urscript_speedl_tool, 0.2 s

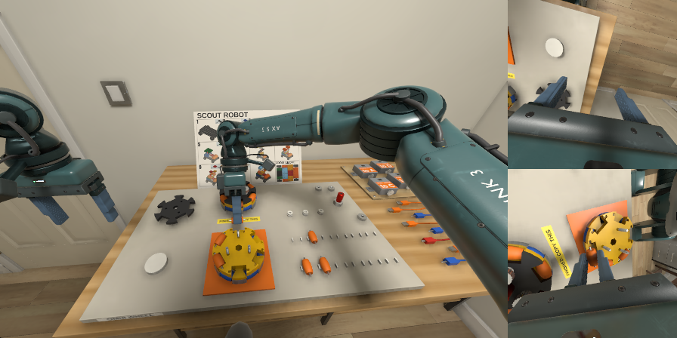R -42 336 303, 4 91 -41, 8 -41 -91, 18. L -346 268 244, 0 100 0, -100 0 -7, 90. Base. Head -4 32. Camera 425, 0 53 85, 100 0 0

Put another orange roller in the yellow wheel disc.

speedl(in_tool([-0.001, 0.001, 0.013, 0.00, -0.01, 0.04]), a=5) # right
rq_move(233) # right
speedl(in_tool([0.000, 0.000, 0.000, 0.00, 0.00, 0.00]), a=5) # left
rq_move(47) # left
set_base([0.000, 0.000, 0.00])
set_head([0.00, 0.00])
